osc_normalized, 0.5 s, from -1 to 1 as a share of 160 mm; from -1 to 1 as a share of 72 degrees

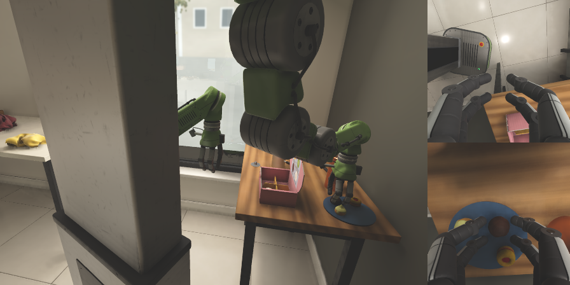R 553 -345 836, -1 0 -100, 95 32 -1, 38, tips 19 -27 146, 18 27 146, -18 27 147, -18 -27 147. L 323 81 929, 0 0 -100, 99 16 0, 23, tips 18 20 146, 18 -20 146, -18 -20 147, -18 20 147. Base. Camera -296 -334 1308, 78 51 -35, 56 -83 3

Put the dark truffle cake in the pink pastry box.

[0.001, -0.004, -0.060, 0.003, -0.003, 0.000, 0.40, 0.000, 0.000, 0.000, 0.000, 0.000, 0.000, 0.000, 0.000, 0.000, 0.000, 0.000, 0.000, 0.000, 0.000, 0.000, 0.000, 0.000, 0.000, 0.63, 0.000, 0.000, 0.000, 0.000, 0.000, 0.000, 0.000, 0.000, 0.000, 0.000, 0.000, 0.000, 0.000, 0.000, 0.000]
